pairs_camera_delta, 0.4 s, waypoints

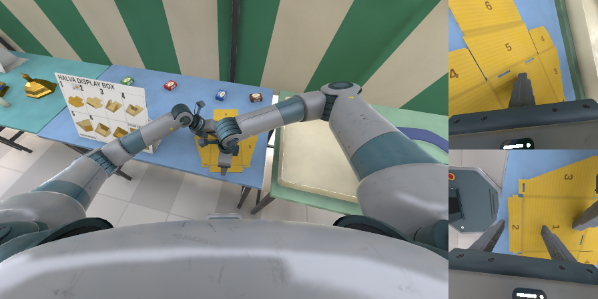R 3 61 681, -4 44 90, 13 -89 44, 90. L -2 -58 762, 61 28 74, 78 -3 -63, 0. Base. Head -1 59. Camera 645, 0 -51 -86

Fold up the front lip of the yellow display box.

R: position x=+0 y=+4 z=+12 rotation rx=-0.6 ry=+3.1 rz=-1.8 | L: position x=+1 y=+7 z=+9 rotation rx=-0.3 ry=-0.6 rz=+0.4 grip=+1 | base forward=+0 left=+0 turn_left=+0.0
